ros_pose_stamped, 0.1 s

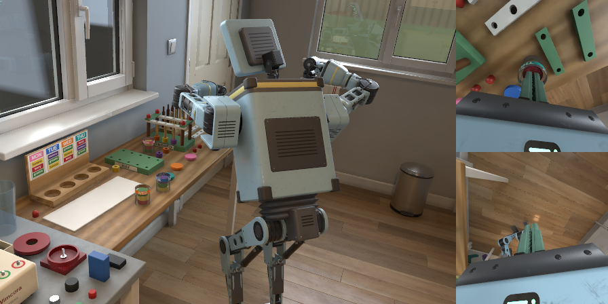R 439 -390 255, 0 0 -100, -17 -99 0, 3. L 599 46 73, 0 -1 -100, 3 -100 1, 3. Base. Camera -1345 825 832, 84 -38 -39, -37 -92 9
right_pose: {position: {x: 0.4386, y: -0.3899, z: 0.2547}, orientation: {x: -0.996, y: 0.087, z: 0.000, w: 0.001}}
right_gripper: {position: 0.0029}
left_pose: {position: {x: 0.5987, y: 0.0460, z: 0.0732}, orientation: {x: 1.000, y: 0.015, z: -0.002, w: 0.003}}
left_gripper: {position: 0.0030}
base: {forward: 0.0000, left: 0.0000, turn_left: 0.000}

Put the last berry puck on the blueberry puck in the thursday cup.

right_pose: {position: {x: 0.4384, y: -0.3899, z: 0.2550}, orientation: {x: -0.996, y: 0.087, z: -0.001, w: 0.001}}
right_gripper: {position: 0.0065}
left_pose: {position: {x: 0.5985, y: 0.0459, z: 0.0846}, orientation: {x: 1.000, y: 0.015, z: -0.002, w: 0.003}}
left_gripper: {position: 0.0065}
base: {forward: -0.0001, left: 0.0003, turn_left: 0.000}
